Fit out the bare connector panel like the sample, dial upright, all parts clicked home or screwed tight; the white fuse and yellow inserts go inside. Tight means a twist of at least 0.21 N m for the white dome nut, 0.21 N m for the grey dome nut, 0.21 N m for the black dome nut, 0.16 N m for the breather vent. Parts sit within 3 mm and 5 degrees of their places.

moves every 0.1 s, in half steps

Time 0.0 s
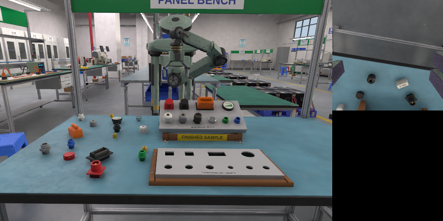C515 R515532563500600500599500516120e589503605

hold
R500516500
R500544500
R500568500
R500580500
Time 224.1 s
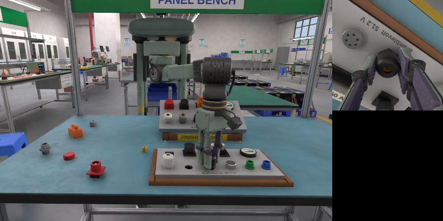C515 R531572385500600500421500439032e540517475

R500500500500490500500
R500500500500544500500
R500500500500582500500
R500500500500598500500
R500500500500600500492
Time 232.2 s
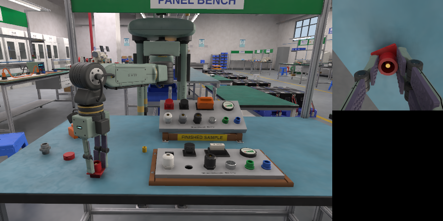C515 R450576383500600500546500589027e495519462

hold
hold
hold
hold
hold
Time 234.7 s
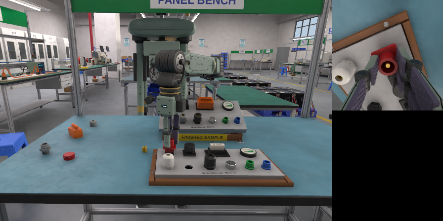C515 R503568406500600500541500591026e551514482

R501524501
R500520500
R500520500
R500522500
R500520500
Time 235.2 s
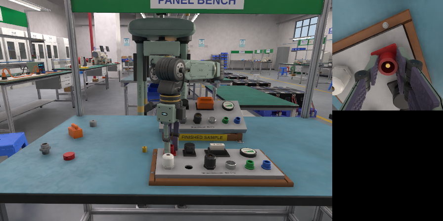C515 R503573406500600500541500591026e551517482

R500520500
R500522500
hold
hold
R501510499
R500502500
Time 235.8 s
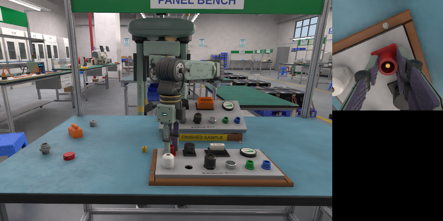C515 R503573406500600500541500591026e551517482

R500500500
R500498500
hold
hold
hold
R500498500500500500510
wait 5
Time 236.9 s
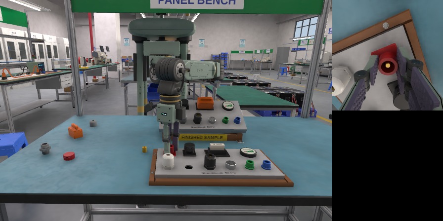C515 R503573406500600500541500591027e551517482

hold
hold
hold
hold
R500478500
R497458500500500500513
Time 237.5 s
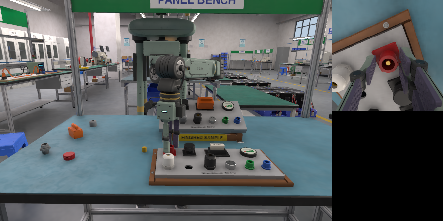C515 R503570406500600499541500591036e551516482

R476456501500498500500
R448468503501494501500
R422480502500492500500
R406490506500492500500
R396498507500492500500
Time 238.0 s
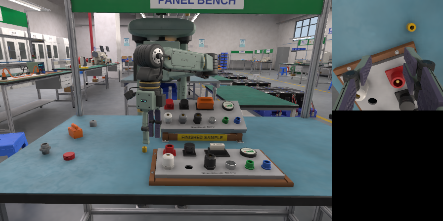C515 R484563407500600500535500594049e543512477

R397500504500490500500
R399502504500490500500
R398506505500492500500
R395508505500492500500
R398508502500490500500
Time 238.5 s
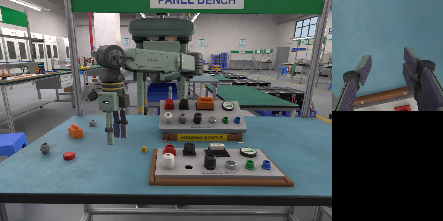C515 R456565408501600500527499596049e525511468

R397510504499490501500
R399512504499492501500
R398516505499492501500
R402518504500492500500
R411520504500492500500
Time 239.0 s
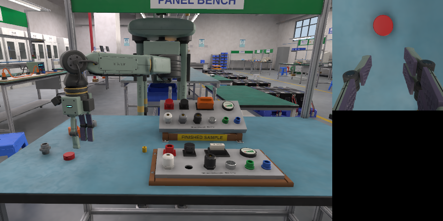C515 R429569409501600501519499598049e503513463

R423522503499492501500
R452522501
R474518502
R490510501
R497502500
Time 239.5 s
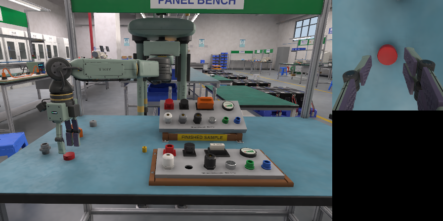C515 R419573409500600500516500599049e492515462

hold
hold
R500516500
R499530499
R500534500
R500526500
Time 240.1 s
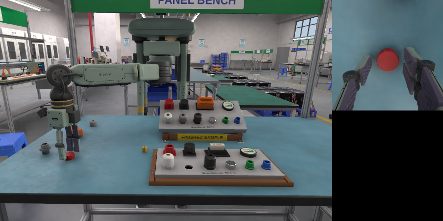C515 R419579409500600500516500599049e493518462

R500514500
R500506500
hold
R500500500500500500460
R500500500500500500460
R500500500500500500460
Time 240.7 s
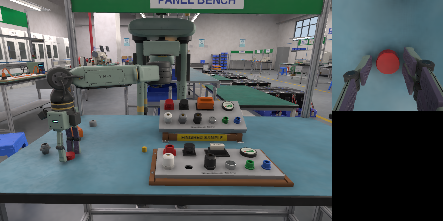C515 R419580409500600500516500599045e493519462

R500500500500500500460
R500500500500500500462
hold
hold
hold
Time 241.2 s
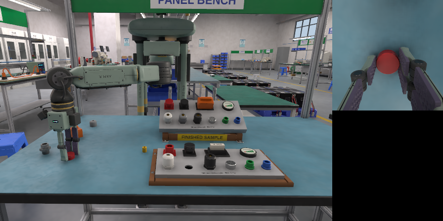C515 R419580409500600500516500599033e493519462

hold
hold
hold
hold
R508480500
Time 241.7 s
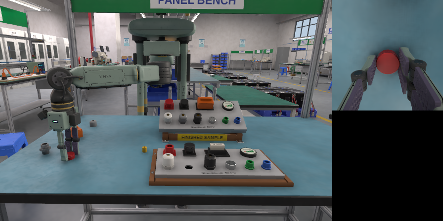C515 R419580409500600500516500599033e493519462

R523462498
R555458498
R584464496
R599468495
R606472496e587492514
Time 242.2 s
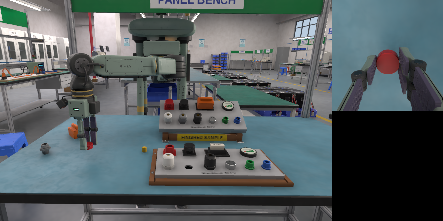C515 R436570408500600499516501599033e508513463

R609476496
R606480496
R605482495
R608482495
R608484495
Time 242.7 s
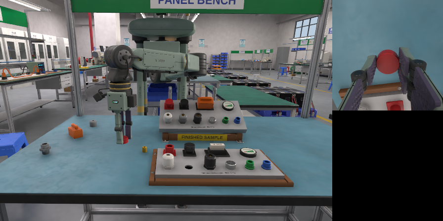C515 R468564407500600499516501599033e530511470

R609486496
R609488496
R606492493
R599498495
R586504496
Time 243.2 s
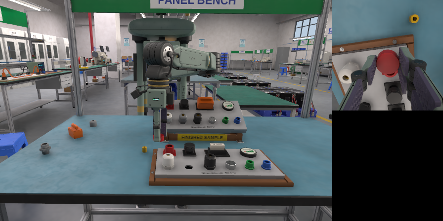C515 R496562406499600500516500599033e546511480

R561508498
R535512500
R513510499
hold
R500500500
hold
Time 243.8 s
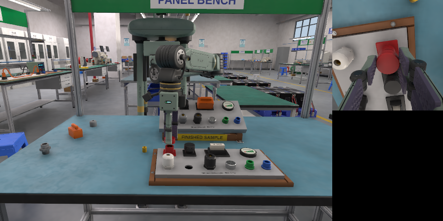C515 R503564406500600500516500599033e550512483

R500502500
R500510500
R499518501
R499518501
R500514500
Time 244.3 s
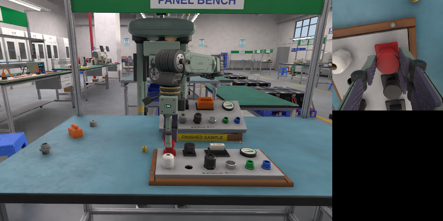C515 R503567406500600500516500599033e551513483

hold
hold
R500500497
R500496497
hold
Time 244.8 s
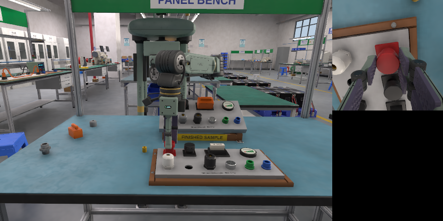C515 R503567406500600500516500599033e551513482

hold
R500502500
hold
hold
R501502499
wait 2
R500508500
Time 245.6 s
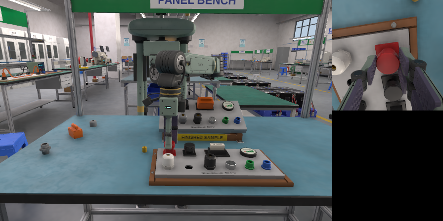C515 R503568406500600500516500599033e551514482

R500516500
R500520500
R500518500
hold
hold
R500508500
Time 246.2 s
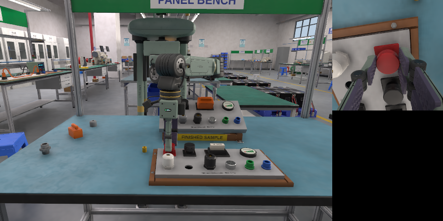C515 R503570406500600499516501599033e551515483

R500502500
R500498500
hold
hold
R500498500500500500511
hold
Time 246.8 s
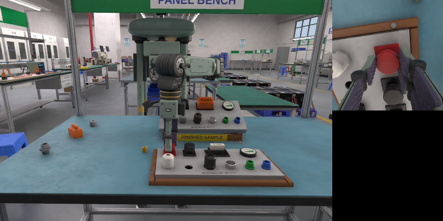C515 R503570406500600500516500599033e551514483

hold
hold
hold
hold
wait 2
R499480501500500500485
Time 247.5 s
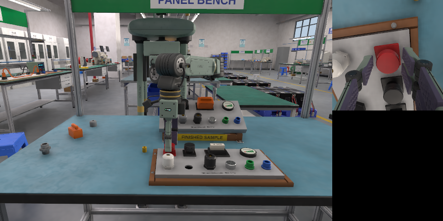C515 R503569406500600500516500599044e551514483

R491462505500502500500
R464462520500508500500
R435474533500512500500
R417482543501516499500
R411486548501518499500
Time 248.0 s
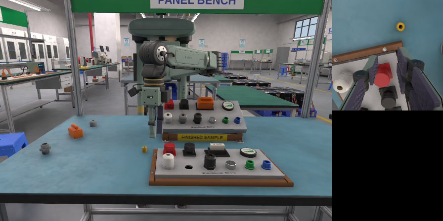C515 R490562413500600500524500597029e548510481

R411490551501518501500
R412492550501516501500
R406494549501518501500
R409496549500518500500
R409496549500518500500
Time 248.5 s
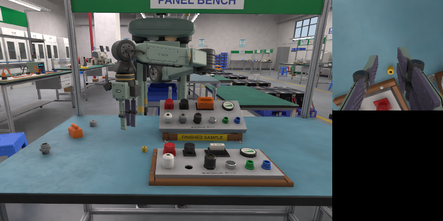C515 R463559428501600500542500591029e540507476

R409496549501518501500e454502474
R412498547501516501500e451504474
R411502548500516500500
R409500549500518500500
R409502549501518501500
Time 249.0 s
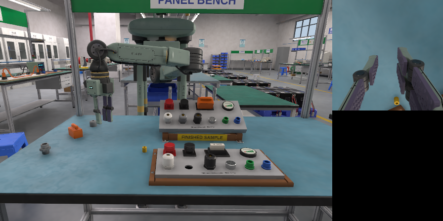C515 R438559441500600500556500583029e525507469

R408502551501518501500
R409504549500518500500
R411506548500516500500
R412508547501516501500
R418512544500516503500
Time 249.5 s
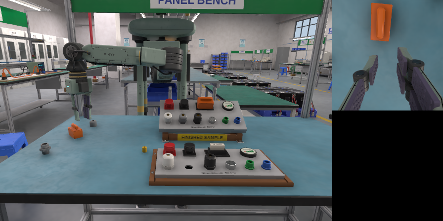C515 R413561454500600500569499573029e505506464

R429514539499514501500
R454514524500508500500
R474514513
R490510507
hold
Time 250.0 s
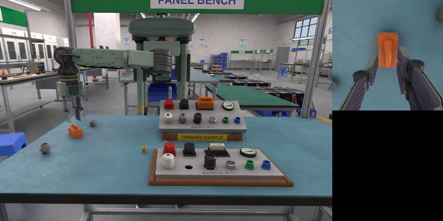C515 R404564459501600500572499569029e494508463

hold
hold
R500516500500502500500
R499532501
R499534501500502500500
R500528500
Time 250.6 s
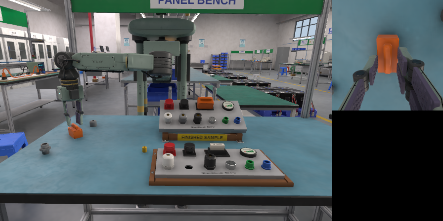C515 R404569459501600500573499568029e494510463

R501514499
hold
R500500500
R500500500500500500471
hold
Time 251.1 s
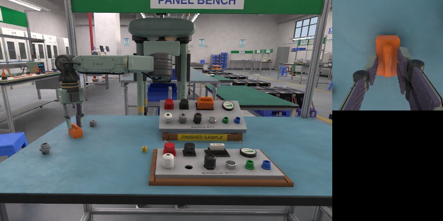C515 R404571459500600500573500568028e494511463

R500500500
hold
hold
hold
hold
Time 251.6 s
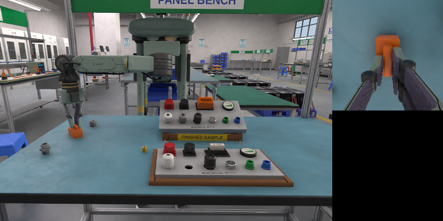C515 R404571459500600500573500568012e494511463

hold
hold
hold
R509480497500498500500
R520462492500496500500
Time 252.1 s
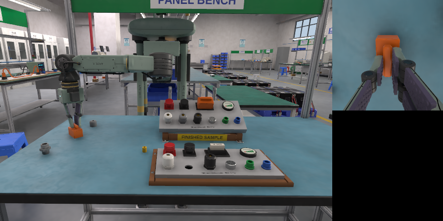C515 R405570459501600500573500569012e495511463

R550456480500490500500
R582462467500484500500
R597470461501482501500
R602476459500482500500
R600480461501484499500
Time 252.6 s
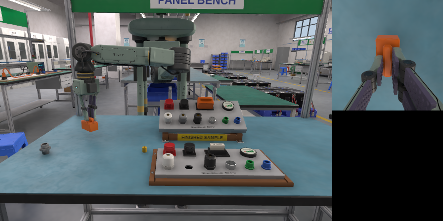C515 R426560450499600500563501578012e515506466

R603482461501482499500
R600486461501482499500
R603486458499484499500e575504531
R603488458499484499500
R602488459501482499500
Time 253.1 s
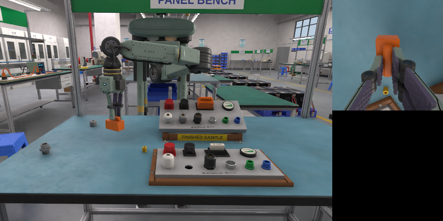C515 R451556441499600500551501586012e537506475

R600488461501482499500
R602490459499482499500
R606492458499482499500
R605492459500482500500
R602494459500484500500
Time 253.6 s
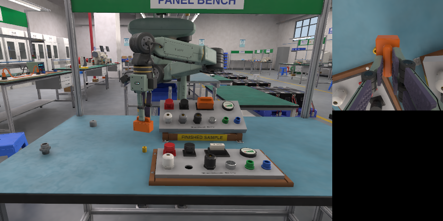C515 R482553429499600500534500594012e552507485

R602494459499484499500
R605494459500482497500
R602496459500482497500
R603498458499482499500
R605498459500482500500
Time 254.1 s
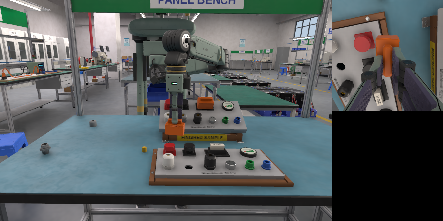C515 R508552419500600500520500598012e559507492

R603498461500482500500
R603502458499482499500
R595506461499484499500
R583508466499486499500
R557510476499492499500
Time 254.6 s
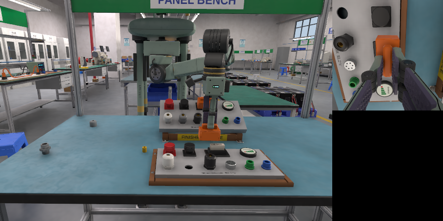C515 R537553408499600501503499600012e561508493

R533512485499496499500
R513510493
hold
hold
hold
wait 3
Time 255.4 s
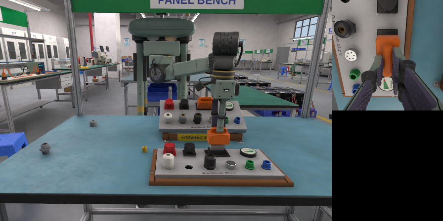C515 R542555406500600500501500600012e561509493

R497498500
hold
hold
hold
R503514500
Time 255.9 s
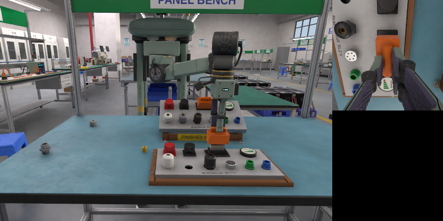C515 R541555406500600500501500600012e561509493

R503528500
R501528499
R500520500
R500518500
R500520500
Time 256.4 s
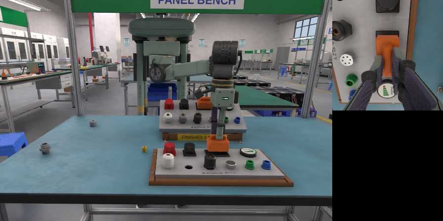C515 R542561406500600500501500600012e562512493

R500522500
R500522500
R500520500
R500526500
R500526500
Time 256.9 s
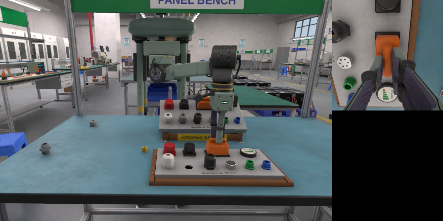C515 R542564406500600500501500600012e562514493

hold
hold
R500512500
R500502500
R500498500
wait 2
R500498500500500500510
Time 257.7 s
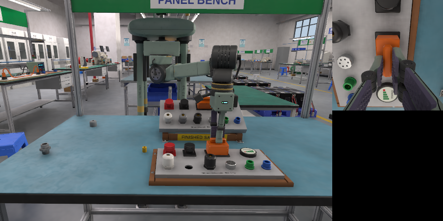C515 R542564406500600500501500600012e562513493

R500498500500500500509
hold
hold
hold
hold
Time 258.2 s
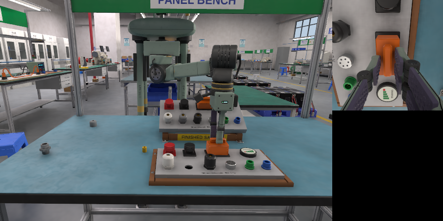C515 R542564406500600500501500600021e562513493

R496480501500500500519
R487464501
R456466503
R423480506
R404488508
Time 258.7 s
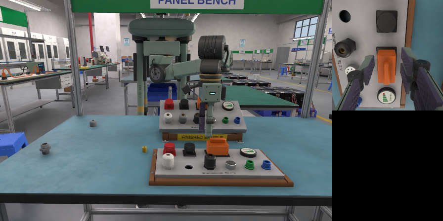C515 R532557407500600500501500600040e560510492

R396490509
R396494509
R396496509
R398498508
R394500509e460504466
